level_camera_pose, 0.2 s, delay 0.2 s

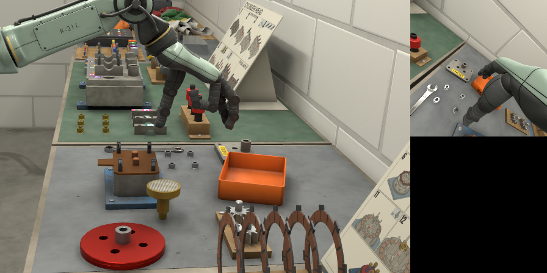R -2 344 1149, 2 100 1, 99 -2 16, 115, tips 20 -12 148, 31 125 149, 9 125 150, -14 48 79. Camera 452, 2 31 95, 100 -5 0
R499586537502600501599498516115t500500500i500500500m500500500r500500500

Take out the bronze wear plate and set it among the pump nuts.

R481585519502600501599498516115
